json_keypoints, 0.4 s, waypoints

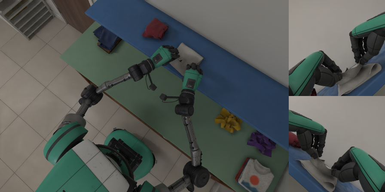R 651 -28 484, 76 31 -57, 53 21 82, 0, tips 16 38 125, 21 49 125, 4 48 126, -13 47 122, -28 49 110. L 660 52 487, 77 -31 -56, -52 22 -83, 0, tips 15 -38 125, 20 -51 126, 5 -49 126, -13 -47 122, -28 -49 109. Base. Camera 242 -71 1219, 21 17 -96, 61 -80 0
{"right": {"points": [559.7, -64.8, 552.0, 645.9, -29.8, 475.5, 656.4, -25.5, 491.9], "thumb": [15.5, 38.0, 125.0], "index": [21.1, 48.7, 125.1], "middle": [4.2, 47.8, 125.9], "ring": [-12.8, 47.0, 121.6], "little": [-27.9, 49.1, 109.5]}, "left": {"points": [568.4, 89.6, 555.0, 655.0, 54.3, 479.2, 665.4, 50.0, 495.7], "thumb": [15.5, -38.1, 124.6], "index": [20.2, -51.1, 125.8], "middle": [4.6, -49.0, 125.7], "ring": [-12.8, -46.7, 121.9], "little": [-27.9, -49.1, 109.4]}, "base": [0.0, 0.0, 0.000]}

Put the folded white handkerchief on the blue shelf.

{"right": {"points": [536.1, -63.5, 532.0, 626.7, -26.6, 461.9, 636.3, -22.8, 479.1], "thumb": [17.0, 58.9, 116.7], "index": [20.2, 37.5, 120.4], "middle": [4.7, 41.6, 122.7], "little": [-27.8, 49.1, 109.5]}, "left": {"points": [548.9, 93.2, 533.5, 640.2, 56.2, 464.2, 649.5, 52.2, 481.5], "thumb": [17.3, -57.3, 117.3], "index": [20.4, -39.9, 120.8], "middle": [4.9, -42.8, 122.4], "ring": [-12.8, -47.1, 121.5], "little": [-27.7, -50.0, 109.4]}}
